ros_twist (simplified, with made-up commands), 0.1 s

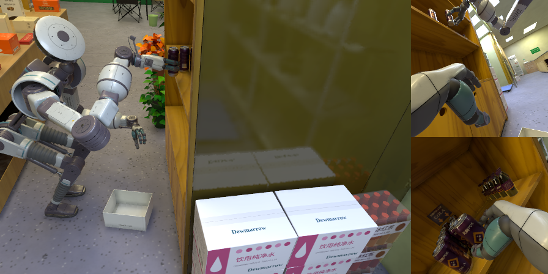R 786 -90 1138, 70 66 -27, 68 -73 -1, 51, tips 21 22 153, 30 93 155, 6 94 154. L 558 104 466, 22 -78 -59, -41 47 -78, 77, tips 21 -9 154, 30 -107 155, 5 -107 155. Base. Camera 804 -1531 1657, 11 82 -56, 99 -8 7

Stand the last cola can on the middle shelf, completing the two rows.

right_twist: {linear: {x: 0.099, y: 0.063, z: -0.032}, angular: {x: 0.00, y: 0.00, z: 0.00}}
right_gripper: {position: 0.036}
right_thumb: {thumb_x: 0.012, thumb_y: -0.002, thumb_z: 0.001}
right_index: {index_x: 0.000, index_y: 0.000, index_z: 0.000}
right_middle: {middle_x: 0.000, middle_y: 0.000, middle_z: 0.000}
left_twist: {linear: {x: 0.000, y: 0.000, z: 0.000}, angular: {x: 0.00, y: 0.00, z: 0.00}}
left_gripper: {position: 0.078}
left_thumb: {thumb_x: 0.000, thumb_y: 0.000, thumb_z: 0.000}
left_index: {index_x: 0.000, index_y: 0.000, index_z: 0.000}
left_middle: {middle_x: 0.000, middle_y: 0.000, middle_z: 0.000}
cmd_vel: {linear: {x: 0.000, y: 0.000}, angular: {z: 0.00}}
